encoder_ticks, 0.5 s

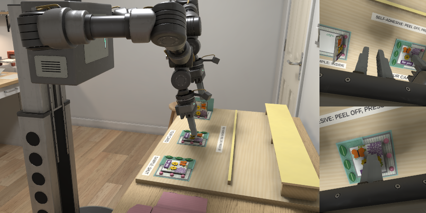R joints 95 -3 -120 96 -62 -13 10, 512 -18 50, 26 -1 -97, -4 -100 0, 0. L joints 103 21 -111 112 -70 -9 -3, 529 145 146, 26 -1 -97, -4 -100 0, 18. Torso joints 741. Base. Camera 603 -1050 474, -20 93 -30, 98 21 0
3129,2015,686,3136,1338,1904,2166,0,3222,2285,786,3320,1253,1940,2017,18,741,0,0,2048

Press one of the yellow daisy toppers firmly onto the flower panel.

3121,2027,678,3134,1347,1896,2152,0,3222,2285,787,3320,1254,1940,2017,18,741,0,0,2048
